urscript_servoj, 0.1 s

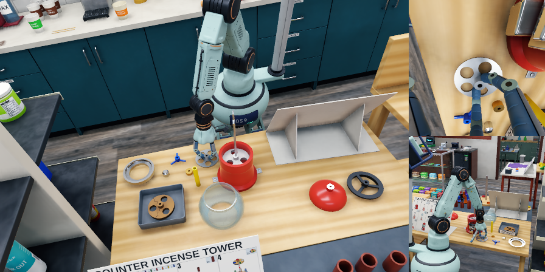R joints 38 17 134 33 15 -42, 268 -225 22, 10 -5 -99, 88 -45 11, 88, tips 0 -119 121, 16 8 148, -17 8 148. Torso joints 143. Base. Camera 1083 -255 939, -71 3 -70, 16 98 -12
servoj([0.6594, 0.3046, 2.3430, 0.5824, 0.2629, -0.7287])
rq_move(98)
set_thumb([0.000, -0.119, 0.121])
set_index([0.016, 0.008, 0.148])
set_middle([-0.017, 0.008, 0.148])
set_torso([0.143])
set_base([0.000, 0.000, 0.0000])

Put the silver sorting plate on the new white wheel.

servoj([0.6692, 0.2190, 2.3377, 0.4414, 0.3421, -0.5730])
rq_move(124)
set_thumb([0.000, -0.119, 0.122])
set_index([0.011, 0.007, 0.146])
set_middle([-0.011, 0.007, 0.146])
set_base([0.000, 0.000, 0.0001])
